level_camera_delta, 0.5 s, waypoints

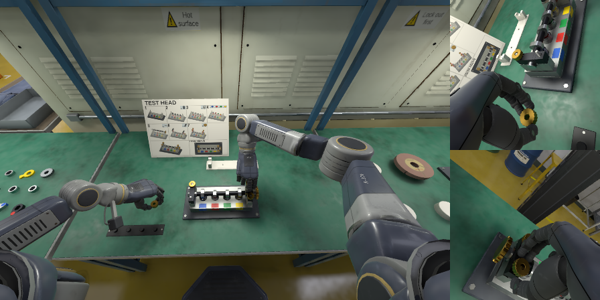R 98 587 342, 0 100 0, 3 0 -100, 32, tips 15 24 125, 23 71 125, 6 71 125, -10 40 66, -21 39 60. L -258 586 249, 0 100 0, -73 0 -68, 19, tips 15 -29 124, 24 -63 125, 6 -63 125, -10 -43 56, -22 -42 51. Base. Camera 710, 0 75 66, 100 0 0

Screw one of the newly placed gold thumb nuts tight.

R500500500500500500501t500500500i500500500m500499500l500500500 L611483527500485500485t501489497i499506498m500504498r500500500l501501501 B500500500
